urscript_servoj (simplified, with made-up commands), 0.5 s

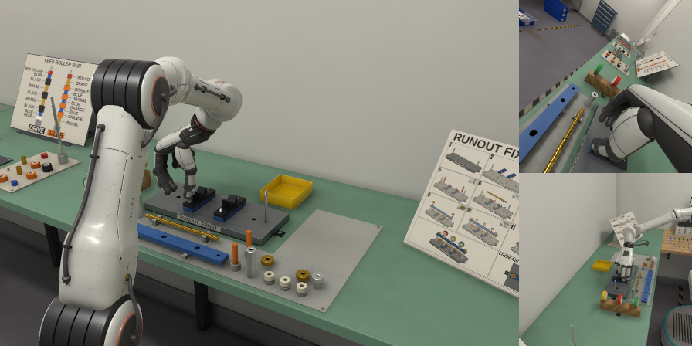R joints -14 24 88 20 73 -111, 604 276 65, 0 0 -100, 5 100 0, 39, tips 24 32 178, 34 93 178, 9 92 178, -14 57 93, -30 55 83. Torso joints 373. Base. Camera -307 -487 651, 79 45 -42, 49 -87 0
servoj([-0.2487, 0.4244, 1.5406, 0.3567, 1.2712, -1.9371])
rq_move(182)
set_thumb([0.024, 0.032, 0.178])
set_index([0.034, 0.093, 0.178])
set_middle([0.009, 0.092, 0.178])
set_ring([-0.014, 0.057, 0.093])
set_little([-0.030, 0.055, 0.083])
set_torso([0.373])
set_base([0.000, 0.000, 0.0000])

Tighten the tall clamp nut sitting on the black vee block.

servoj([-0.2416, 0.5416, 1.3629, 0.2965, 1.3886, -1.9972])
rq_move(206)
set_thumb([0.019, 0.045, 0.175])
set_ring([-0.014, 0.058, 0.092])
set_little([-0.030, 0.055, 0.084])
set_base([0.000, 0.000, 0.0009])
